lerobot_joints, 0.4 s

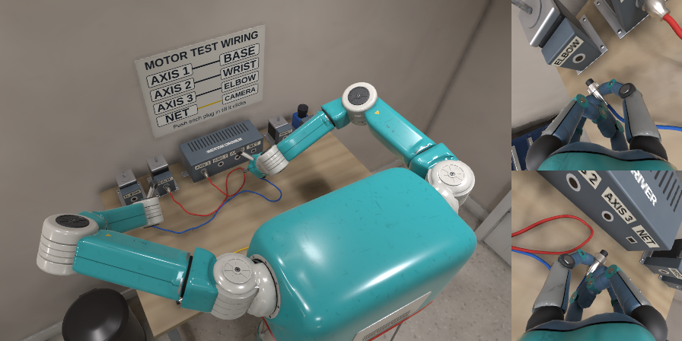R joints 95 21 -102 94 -128 69 21, 518 -13 61, 61 -2 -79, -5 -100 -1, 10, tips 0 -15 121, -17 0 77, 0 9 119, 11 0 99. L joints 90 76 -120 115 -148 43 13, 511 388 52, 61 10 -78, 15 -99 -1, 10, tips 0 15 122, -17 0 77, 0 -8 119, 11 0 98. Torso joints 441. Base. Camera -238 379 1048, 57 -30 -76, -45 -89 2
{"right_j1.pos": 95.2, "right_j2.pos": 20.7, "right_j3.pos": -101.8, "right_j4.pos": 93.8, "right_j5.pos": -127.7, "right_j6.pos": 68.6, "right_j7.pos": 20.7, "right_grip.pos": 8, "right_thumb_x.pos": 0.0, "right_thumb_y.pos": -14.9, "right_thumb_z.pos": 121.2, "right_index_x.pos": -17.4, "right_index_y.pos": 0.0, "right_index_z.pos": 77.3, "right_middle_x.pos": 0.0, "right_middle_y.pos": 8.6, "right_middle_z.pos": 119.5, "right_ring_x.pos": 11.2, "right_ring_y.pos": 0.0, "right_ring_z.pos": 98.6, "left_j1.pos": 90.1, "left_j2.pos": 75.8, "left_j3.pos": -119.9, "left_j4.pos": 115.2, "left_j5.pos": -148.4, "left_j6.pos": 43.2, "left_j7.pos": 12.9, "left_grip.pos": 8, "left_thumb_x.pos": 0.0, "left_thumb_y.pos": 15.0, "left_thumb_z.pos": 121.7, "left_index_x.pos": -17.3, "left_index_y.pos": 0.0, "left_index_z.pos": 77.1, "left_middle_x.pos": 0.0, "left_middle_y.pos": -7.9, "left_middle_z.pos": 119.1, "left_ring_x.pos": 11.2, "left_ring_y.pos": 0.0, "left_ring_z.pos": 98.4, "t1.pos": 440.7, "forward.pos": 0.0, "left.pos": 0.0, "turn_left.pos": 0.0}

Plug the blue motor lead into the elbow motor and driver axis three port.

{"right_j1.pos": 93.5, "right_j2.pos": 18.9, "right_j3.pos": -102.4, "right_j4.pos": 85.5, "right_j5.pos": -128.1, "right_j6.pos": 59.0, "right_j7.pos": 10.3, "right_grip.pos": 0, "right_thumb_x.pos": 0.0, "right_thumb_y.pos": -7.6, "right_thumb_z.pos": 117.6, "right_index_x.pos": -17.3, "right_index_y.pos": 0.0, "right_index_z.pos": 79.5, "right_middle_x.pos": 0.0, "right_middle_y.pos": -2.6, "right_middle_z.pos": 112.7, "right_ring_x.pos": 15.4, "right_ring_y.pos": 0.0, "right_ring_z.pos": 91.7, "left_j1.pos": 87.3, "left_j2.pos": 76.9, "left_j3.pos": -117.2, "left_j4.pos": 111.0, "left_j5.pos": -147.8, "left_j6.pos": 34.8, "left_j7.pos": 2.9, "left_grip.pos": 0, "left_thumb_x.pos": 0.0, "left_thumb_y.pos": 6.8, "left_thumb_z.pos": 117.4, "left_index_x.pos": -17.2, "left_index_y.pos": 0.0, "left_index_z.pos": 79.1, "left_middle_x.pos": 0.0, "left_middle_y.pos": 2.7, "left_middle_z.pos": 112.5, "left_ring_x.pos": 15.6, "left_ring_y.pos": 0.0, "left_ring_z.pos": 92.9, "t1.pos": 439.6, "forward.pos": -0.1, "left.pos": 0.0, "turn_left.pos": 0.0}
